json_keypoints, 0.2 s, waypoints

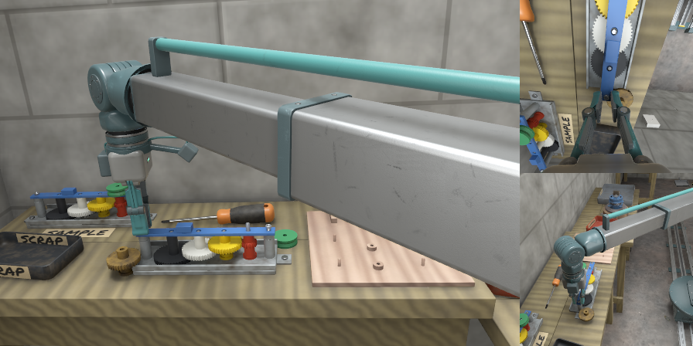R 724 695 67, 0 0 -100, -99 -14 0, 15. Base. Camera 104 440 381, 93 8 -35, 7 -100 -5
{"arm": {"points": [724.2, 695.2, 186.7, 741.0, 697.8, 66.6, 706.7, 693.1, 66.7]}, "base": [0.0, 0.0, 0.000]}

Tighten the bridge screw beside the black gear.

{"arm": {"points": [724.3, 695.5, 187.2, 736.3, 707.6, 67.1, 711.4, 683.4, 67.2]}, "base": [0.0, -0.2, 0.000]}
